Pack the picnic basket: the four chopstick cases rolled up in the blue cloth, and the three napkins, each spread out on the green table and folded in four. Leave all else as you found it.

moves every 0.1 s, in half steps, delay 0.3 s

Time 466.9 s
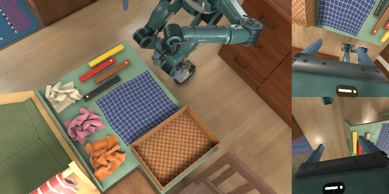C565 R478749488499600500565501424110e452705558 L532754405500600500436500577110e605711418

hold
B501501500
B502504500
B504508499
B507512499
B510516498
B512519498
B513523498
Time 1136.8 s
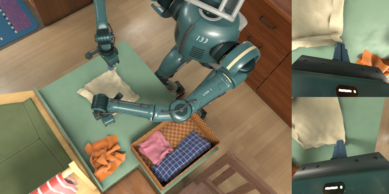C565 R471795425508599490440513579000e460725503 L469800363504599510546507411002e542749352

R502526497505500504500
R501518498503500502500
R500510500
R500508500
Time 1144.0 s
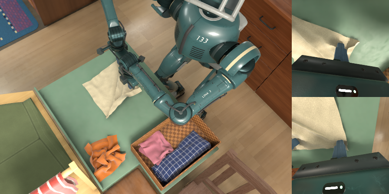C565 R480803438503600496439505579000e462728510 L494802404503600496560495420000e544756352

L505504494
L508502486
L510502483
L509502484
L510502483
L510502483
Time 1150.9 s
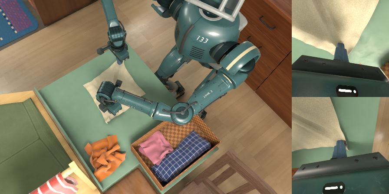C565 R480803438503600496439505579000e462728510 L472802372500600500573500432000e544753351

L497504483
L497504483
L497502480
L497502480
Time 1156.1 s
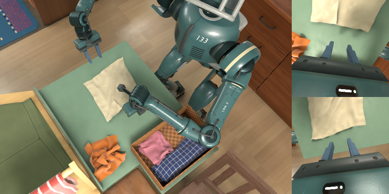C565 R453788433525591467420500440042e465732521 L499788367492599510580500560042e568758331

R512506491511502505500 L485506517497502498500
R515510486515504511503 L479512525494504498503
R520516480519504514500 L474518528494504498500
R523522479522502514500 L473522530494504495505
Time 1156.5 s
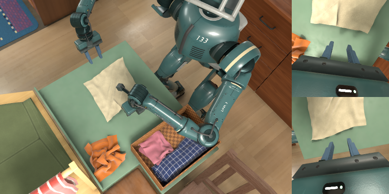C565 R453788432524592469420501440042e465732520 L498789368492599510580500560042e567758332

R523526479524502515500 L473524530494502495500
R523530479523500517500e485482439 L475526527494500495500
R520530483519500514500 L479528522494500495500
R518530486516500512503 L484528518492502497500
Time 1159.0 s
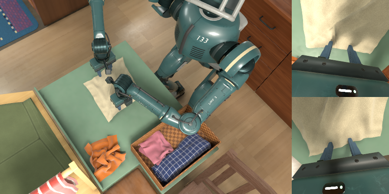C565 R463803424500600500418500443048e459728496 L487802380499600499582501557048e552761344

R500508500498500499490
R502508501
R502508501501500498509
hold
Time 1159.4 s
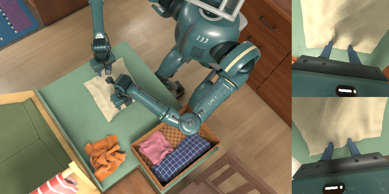C565 R463803424500600500418500443041e459728496 L487802380499600500582501557048e552761344

hold
R499508502
hold
R499508502500500500497 L501510498500500500496
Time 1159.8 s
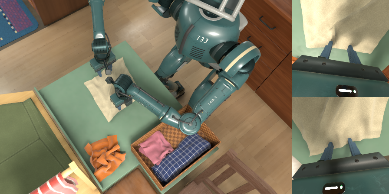C565 R463803424500600500418500443047e459728496 L487802380499600500582501557048e552761344

R499510502
L501512498
L501512498500500497500
R499510502501500498496 L501512498500500497496
hold
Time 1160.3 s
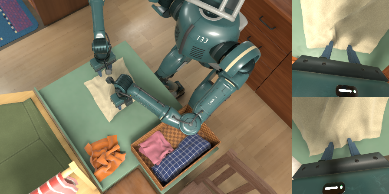C565 R463803424500600500418500443044e459728496 L487802380499600500582501557044e552761344

L501510498
hold
hold
L501512498
hold
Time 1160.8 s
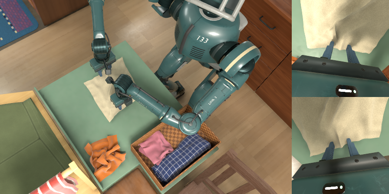C565 R463803424500600500418500443040e459729496 L487802380499600500582501557040e552761344

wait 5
R499512502
L501510498
R499510502
L501512498
hold
hold
R499510502500500500496 L501512498498500499496
hold
L501512498501500498497
R499510502501500498497
L501510498
hold
R499510502500500500497 L501512498498498499497
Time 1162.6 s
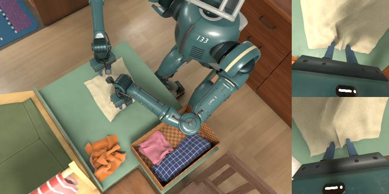C565 R463803424500600500418500443037e459729497 L487802380499600500582501557034e552761344

L501512498498498499508
hold
hold
R500512503501500498497 L501510498501500498496
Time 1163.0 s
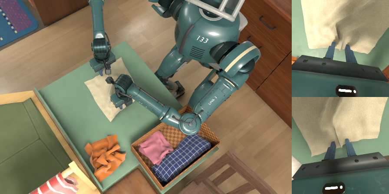C565 R463803424500600500418500442031e459729497 L487802380499600499582501558031e552761344

hold
R499510502 L501512498
hold
R500510503500500500496 L501512498498500499496
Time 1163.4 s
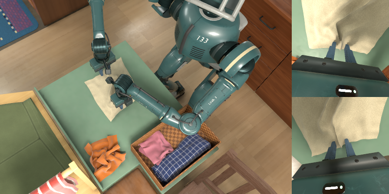C565 R463803424500600500418500443028e459729497 L487802380499600500582501558028e552761344

hold
hold
L501510498
R499512502501500498496 L501510498501500498496
hold
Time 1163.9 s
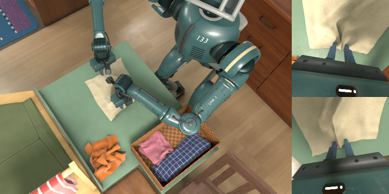C565 R463803424500600499418500443024e459729497 L488802380499600499582501558024e552761344

R499510502 L501512498500500497497
hold
R499510502500500500496 L501512498498500499497
hold
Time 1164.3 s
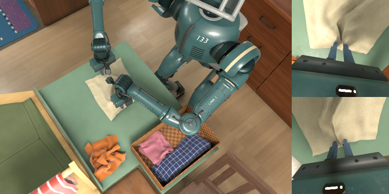C565 R463803424500600500418500443020e459729497 L488802380499600500582501558018e552761344

R500510503501500498497 L501512498501500498500
hold
R499512502500500500497 L501510498501500498496
hold
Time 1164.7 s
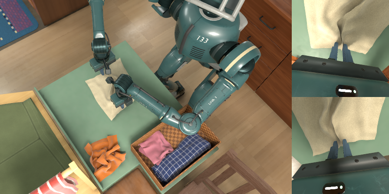C565 R463803424500600500418500443014e459729497 L487802380499600499582501558016e552761344

R500510503 L503512500
hold
R499510502503500500497 L503512500500500497497
R499510502503500500506 L501512498500500497497
L501512498500500497497
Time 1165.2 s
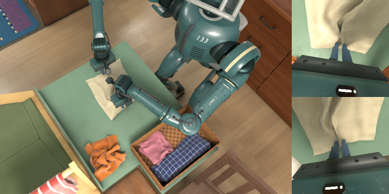C565 R463803424500600499418500443011e459729497 L487802380499600500582501557013e552761344

hold
R498510503500500500504
hold
hold
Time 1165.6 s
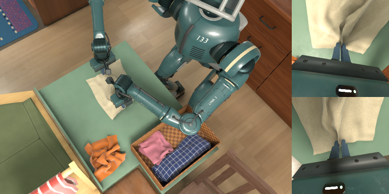C565 R463803424500600500418500442010e459729496 L488802380499600500582501557004e552761344

R499512502 L501510498
R499512502501500498490 L503510500500500500495
hold
R498510503 L501512498
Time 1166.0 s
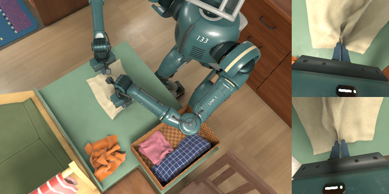C565 R463803424500600500418500442008e459729497 L488802380500600500582501557004e552761344

hold
hold
hold
hold
L502510497
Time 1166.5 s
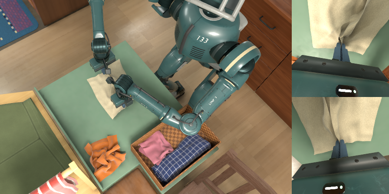C565 R463803424500600500418500442002e459729497 L488802380499600500582501557003e553761344

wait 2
R498506503 L501506498
R498500503500502500500 L501500498500500497500
R498488503 L500486497
R497472500500502500500 L500470497500502497500
R497460498 L498460496e495466494
R495456496502502501500 L499456494e495454489
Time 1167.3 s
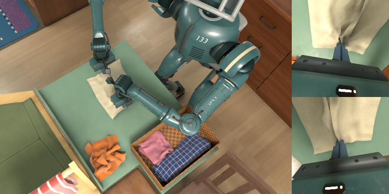C565 R462802425500600500418500443002e459729497 L488802379500600500582500557003e553761344

R492454494 L498454493e495448489
R489456492 L498456493e496450492
R485458489 L495458489e496458495
R485460487 L494460488
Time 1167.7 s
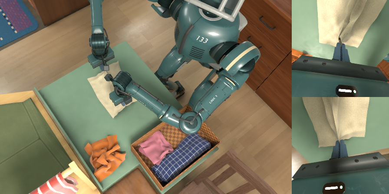C565 R461794424500600500417500444002e459726498 L488793379501600500582500557003e551754343

R483462483500498500500 L492462487500498500500e500468497
R478464479 L492464484e496460499
R475470477500498500500 L488470479500498500500e498466499
R473474475500498500500 L485476477500496500500
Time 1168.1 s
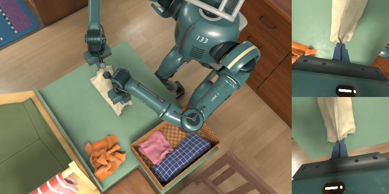C565 R458784422500600500417500444002e460722497 L487784376501600500582499557003e551745341

R471478472500496500500 L481478476
R471482469 L478480472
R471486469500498500500 L477486471500498500500
R469488468 L475488469
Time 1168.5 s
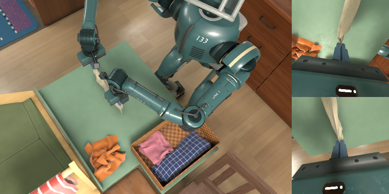C565 R453778416500600500418500442002e460720492 L484777372501600500581499559003e550739341

R472494470499498502500 L476492472497498500500
R477496473 L478496476497498500500
R483498483500498500500 L485500484500498500500
R488500489500498500500 L491500488
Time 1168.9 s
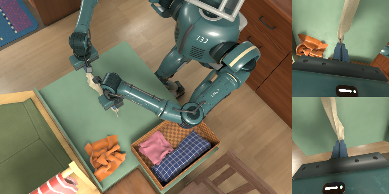C565 R447775409501600501419501441002e460719484 L479774365501600500580499560003e548736343

R495500494
hold
hold
hold
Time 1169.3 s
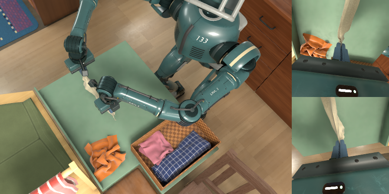C565 R444774406500600500420500440002e460720479 L476774362501600500580499560003e547735345

hold
hold
hold
hold
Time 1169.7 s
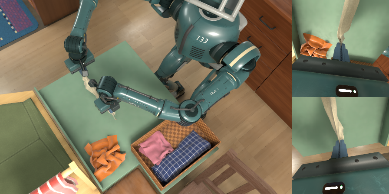C565 R444774406500600500420500440002e460719479 L476774362501600500580499560003e547735345

hold
hold
R502504501499500502500 L502504501499500502500
R503508502498500503500 L503508502498500503500
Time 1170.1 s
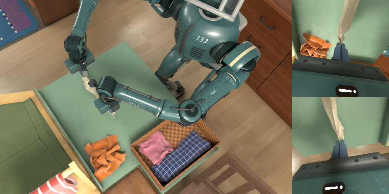C565 R444774406500600500420500440002e460719479 L476774362501600500580499560003e547735345

R505516504495500506500 L506516505495500506500
R508522506493500510500 L510522507493500510500
R513524509492500511500e499496532 L515526511491500513500
R518524513491500513500e500496537 L519524514492500514500
R523520517489500515500 L523520517492500514500
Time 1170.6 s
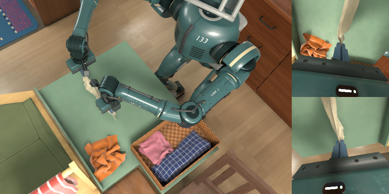C565 R444776406497600498420497440002e460720481 L477776363498600498580503560003e548736343

R526516519489500515500 L524516518491500513500
R526512519491498513500 L526514519491500513500
R526514519492498511500 L527514520491500513500
R526516519492500511500 L526516519492500511500
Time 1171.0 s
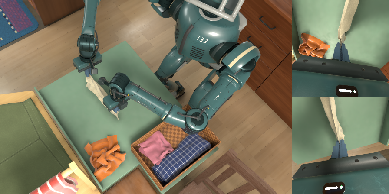C565 R448781409487599491421485441002e460720488 L481781365488599491579515560003e553740338

R527518517490500510500 L524518518493500510500e512502491
R524520518492500511500 L524520518493500510500
R523520517493500510500 L523520519492502511500
R524522518493500510500 L524522518493500510500
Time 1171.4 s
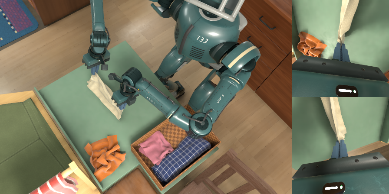C565 R453784413478596484423473442002e460721496 L486784370479596483577527558003e558742335

R524522518493500510500 L523522517493500510500
R524524518494500508500 L524524518494500508500
R523524517495500506500e500506510 L524524518495500506500
R523524517495500506500 L525524516495500504500
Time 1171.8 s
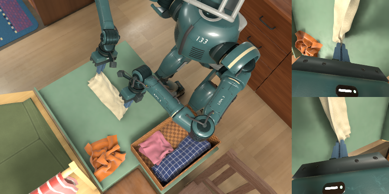C565 R459789417471593478426464444002e460723501 L491788374471593478574536556003e560744333

R524522518496500505500 L524522518496500505500
R524524518498500503500 L524524518496500505500
R524524518498500503500 L523522517
R521522515498500503500 L521522515499500502500
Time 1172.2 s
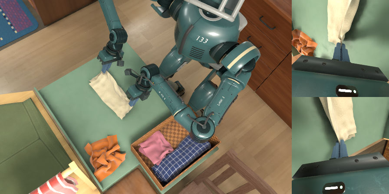C565 R464794421466590474428457446002e460725504 L496794377466590474572543555003e561746333

R518518513 L519518514499500502500
R513514509 L515514511499500502500
R508508506 L508508506
R505504504 L503504502
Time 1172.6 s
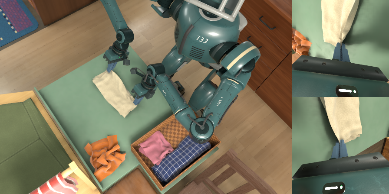C565 R469799424463589472429454446002e460728506 L501799381464589472571546554003e561750333

R502502501499500502500
hold
hold
hold
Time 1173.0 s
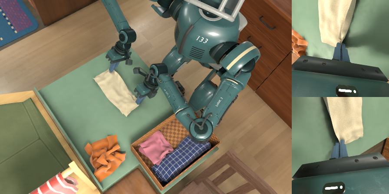C565 R471801426463589472429454447002e460730506 L503801383463589471571546554003e561751334

R502496501500500500510 L502496501499500502510
R505488506500500500505 L506488505500502500505
R512476511500502497512 L515478511501504498513
R516468519498510489500 L518468516502510491500
R515464523497518480514 L519464519499518484518
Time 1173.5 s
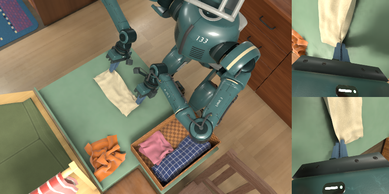C565 R471801426463588472429453447005e460730506 L503800383463588471570547553005e561751334

R508468523495522476500 L513468517499526482500
R500472517493522475500e517490537 L505476511499528482503
R492476514495524474500 L499480504500528483500
R489478515495526476500 L496482505501528486503
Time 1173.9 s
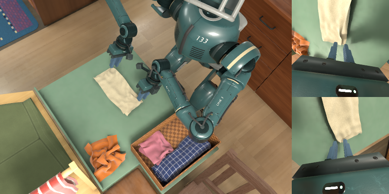C565 R474795430468591473422458453020e462728512 L507794386467591474577542548025e560747334

R488478513497528478500 L495484504501528486500
R485480514497526478500 L494484505501528488500
R485482514497526478500 L494486505502530491500
R484484515498528479500 L492486507502532491505
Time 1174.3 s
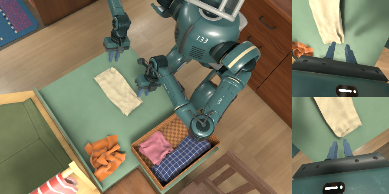C565 R473789433480594474409473470020e465727520 L507789388474595481590531530031e560743334

R481484513500528480500 L491488506502532491500
R479486512500528480500 L491490506503530492500
R477488511498530479500 L489490505504530495500
R475488511500530480500 L488492506502532497503
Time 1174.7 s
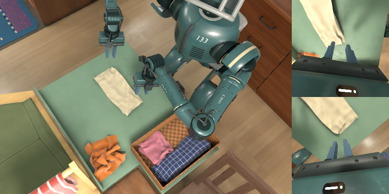C565 R470785436491596475401488490020e468727525 L506786389478597487597523508036e559741334

R473490510501530481500 L486494505501534498500
R470494508500530483500 L486494505502532501500
R470496508499528484500 L485496504502528501500
R471498506501524486500 L486498505500526503500
